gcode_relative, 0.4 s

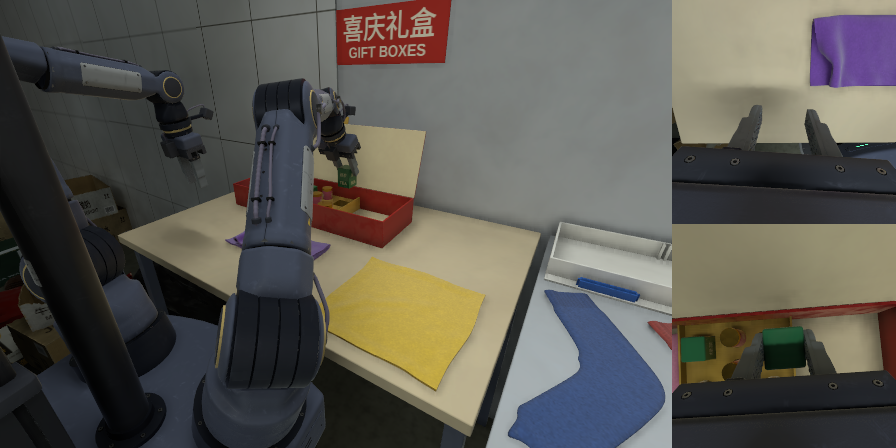R 697 -16 144, 49 -8 -87, -15 -99 0, 41. L 399 269 169, 14 -3 -99, -25 -97 0, 48. Base. Camera -175 -413 433, 80 41 -44, 44 -90 -3

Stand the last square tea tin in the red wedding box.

T1 G91 G1 X7.9 Y24.3 Z-30.9 A0.2 B0.1 C-0.2 S33.9
T2 G91 G1 X0.1 Y0.4 Z-0.1
